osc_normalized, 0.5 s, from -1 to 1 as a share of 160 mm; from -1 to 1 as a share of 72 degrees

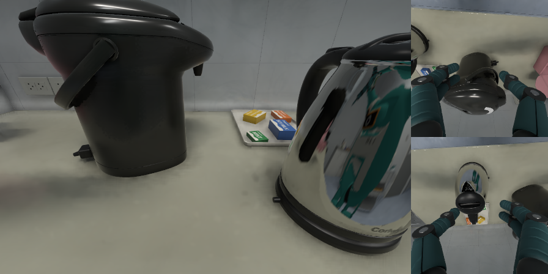R 325 -170 302, 32 1 -95, 1 100 1, 72, tips 0 -45 145, 12 44 146, -12 44 146. L 319 165 301, 31 0 -95, 0 100 0, 72, tips 0 45 146, 12 -44 146, -12 -44 146. Base. Head 0 27. Camera 200 1 216, 89 0 -46, 0 -100 0

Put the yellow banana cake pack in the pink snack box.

[0.000, 0.000, 0.000, 0.000, 0.000, 0.000, -0.16, 0.000, 0.000, 0.000, 0.000, 0.000, 0.000, 0.000, 0.000, 0.000, 0.000, 0.000, 0.000, 0.000, 0.000, 0.000, -0.15, 0.000, 0.000, 0.000, 0.000, 0.000, 0.000, 0.000, 0.000, 0.000, 0.094, -0.388, -0.001, 0.000, 0.000]
